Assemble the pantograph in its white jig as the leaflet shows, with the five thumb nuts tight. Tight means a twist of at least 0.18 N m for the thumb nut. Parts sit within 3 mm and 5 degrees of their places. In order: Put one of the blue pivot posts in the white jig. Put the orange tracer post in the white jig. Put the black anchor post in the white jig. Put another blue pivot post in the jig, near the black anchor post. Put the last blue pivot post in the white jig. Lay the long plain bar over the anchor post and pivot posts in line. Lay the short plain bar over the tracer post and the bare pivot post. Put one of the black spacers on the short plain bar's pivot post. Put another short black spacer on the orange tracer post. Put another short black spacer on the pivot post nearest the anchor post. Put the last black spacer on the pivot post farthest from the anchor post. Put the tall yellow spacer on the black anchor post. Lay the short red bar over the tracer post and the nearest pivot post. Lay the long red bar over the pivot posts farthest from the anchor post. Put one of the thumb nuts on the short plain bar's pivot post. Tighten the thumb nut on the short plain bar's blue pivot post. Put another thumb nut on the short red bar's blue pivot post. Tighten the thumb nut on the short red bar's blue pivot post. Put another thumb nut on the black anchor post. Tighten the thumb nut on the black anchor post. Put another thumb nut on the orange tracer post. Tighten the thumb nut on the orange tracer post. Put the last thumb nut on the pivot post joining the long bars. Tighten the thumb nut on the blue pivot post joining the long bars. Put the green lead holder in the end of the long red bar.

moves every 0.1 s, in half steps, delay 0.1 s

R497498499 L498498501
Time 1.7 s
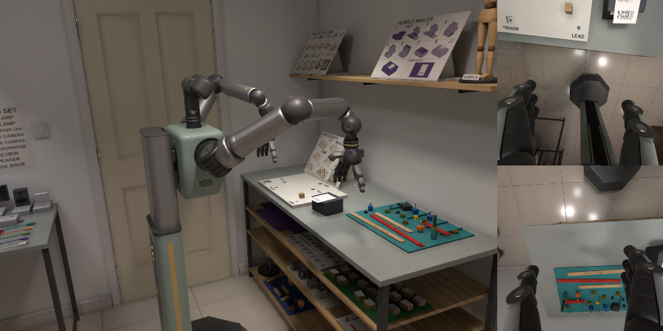C515 R594628627500600500464500593126t500425645i523574647m500574647r477574647e535546582 L518623734500600500538500407126t500576645i523426647m500426647r477426647e454533772

R481498494
R457498485
R432496474
R415496465e463492434 L495498497
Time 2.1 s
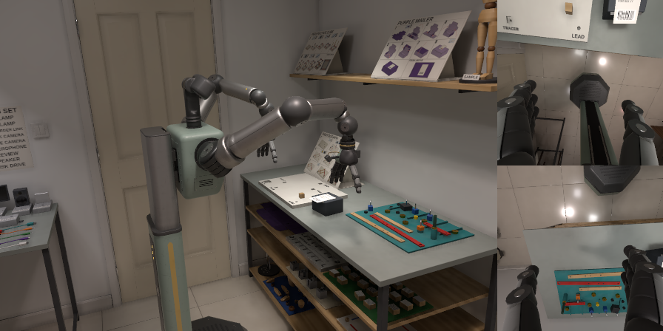C515 R586628624500600500464500593126t500425645i523574647m500574647r477574647e532546574 L518623735500600500538500407126t500576645i523426647m500426647r477426647e454533772

R407496461e455488433
R406498464e457500434
R408500465e462514435
R410498464e462520437
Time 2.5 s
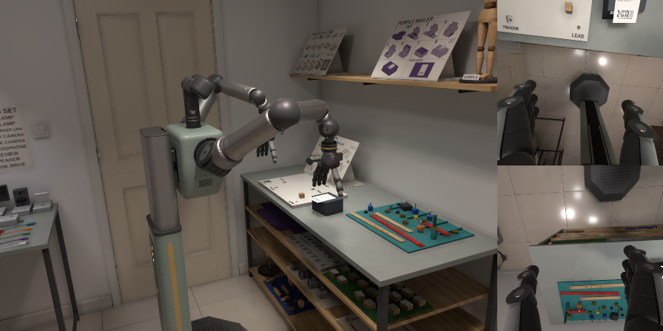C515 R566628616501600500464500593126t500425645i523574647m500574647r477574647e522546558 L518623734500600500538500407126t500576645i523426647m500426647r477426647e454533772

R413498466e462520443
R422498469e462512456
R437498475e464502468
R452498482e474500479
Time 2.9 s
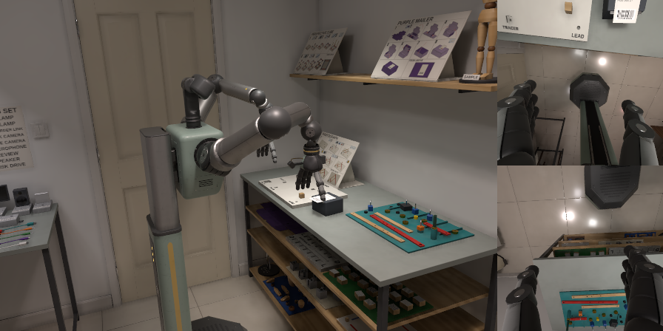C515 R550628609500600500463500593126t500425645i523574647m500574647r477574647e513549546 L518623734500600500538500407126t500576645i523426647m500426647r477426647e454533772

R472498490498500501500e487498492
hold
hold
hold
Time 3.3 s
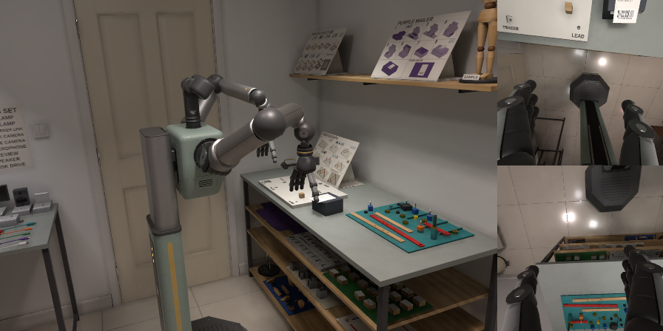C515 R547628608500600500463501593126t500425645i523574647m500574647r477574647e511550545 L518623734500600500538500407126t500576645i523426647m500426647r477426647e454533772

hold
hold
hold
R494496500
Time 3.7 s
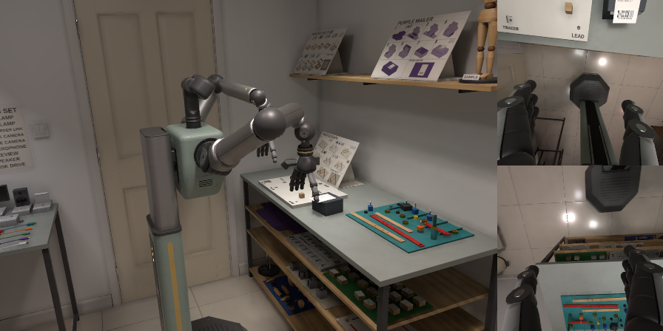C515 R547628608500600500463501593126t500425645i523574647m500574647r477574647e511549545 L518623734500600500538500407126t500576645i523426647m500426647r477426647e454533772

hold
hold
hold
R498494501 L496496501
R498484501e501482504 L496486501e502486499
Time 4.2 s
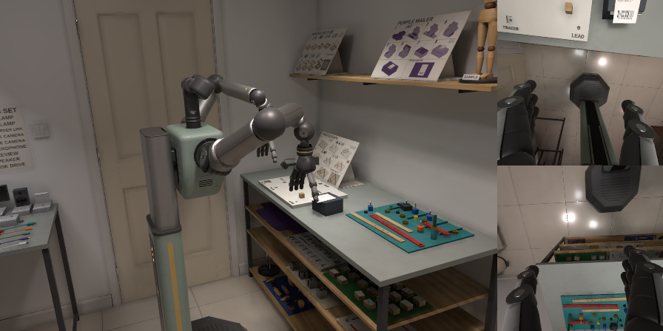C515 R546628608500600500463500593126t500425645i523574647m500574647r477574647e511549545 L518623734500600500538500407126t500576645i523426647m500426647r477426647e454533772

R496470501e501466504 L498470501e504470499
R496456501e501456504 L498456501e504460499
R496446501e501454504 L496448501e501456497
R498448501e501454504 L496450501e499456498
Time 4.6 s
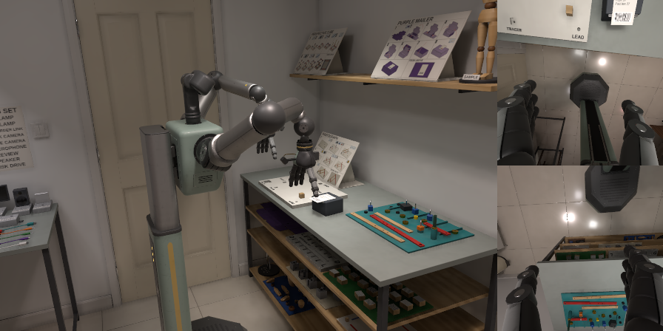C515 R546622608500600500463500593126t500425645i523574647m500574647r477574647e510544545 L518617734500600500538500407126t500576645i523426647m500426647r477426647e454528772

R498454501e501456504 L498456501e502458499
R498460501e503458503 L498460501e504462499
R498460501e503458503 L498460501e504462499
R496462501e503460501 L497460499e504462499
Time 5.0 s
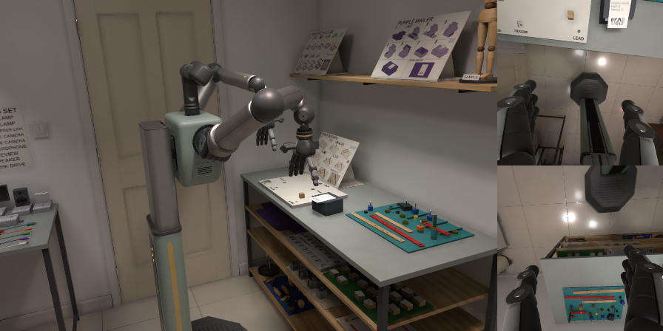C515 R547610608500600500463500593126t500425645i523574647m500574647r477574647e510532545 L518606734500600500538500407126t500576645i523426647m500426647r477426647e454516772

R496458501e503458501 L496458499e504460499
R496456499e503458501 L496458501e502460499
R496458499e503458503 L496460501e502460499
R496464501e503460503 L498464501e504462501
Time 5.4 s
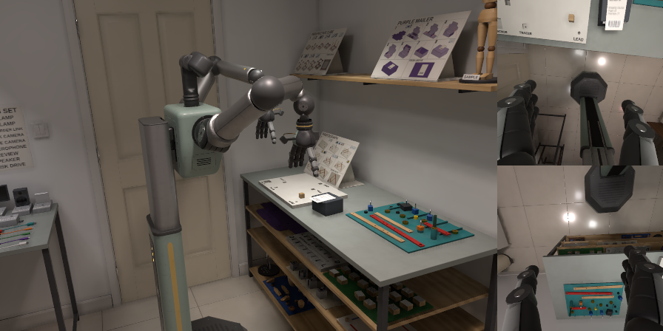C515 R546602608500600500463500593126t500425645i523574647m500574647r477574647e510523545 L518598734500600500538500407126t500576645i523426647m500426647r477426647e454507772

R498474501e505464503 L498472501e507468502
R498486501
hold
hold
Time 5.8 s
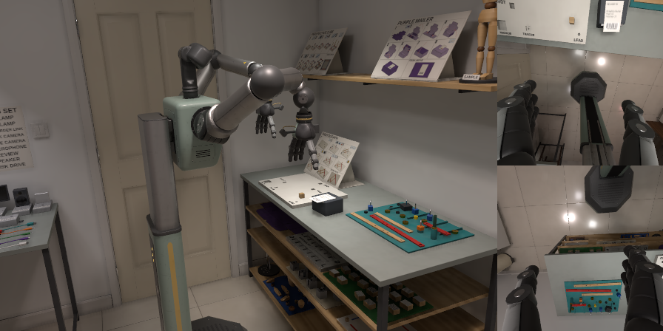C515 R547598608500600499463501593126t500425645i523574647m500574647r477574647e510519545 L518593734500600500538500407126t500576645i523426647m500426647r477426647e454503772

hold
hold
hold
Li500495498r500495498
Li500487494r500487494
